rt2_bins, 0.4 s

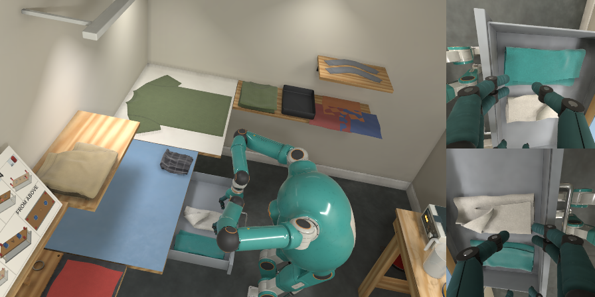R 376 -72 831, 14 0 -99, -99 0 -14, 36, tips 0 -27 145, 12 26 146, -12 26 147. L 384 97 830, 14 0 -99, 99 -1 14, 36, tips 0 27 145, 12 -26 146, -12 -26 146. Base. Camera 423 1268 2351, 2 -77 -64, -98 -13 13

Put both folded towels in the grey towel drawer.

0 127 128 141 128 118 128 181 128 128 128 128 128 128 128 128 128 127 128 142 128 117 128 181 128 128 128 128 128 128 128 128 128 128 128 128
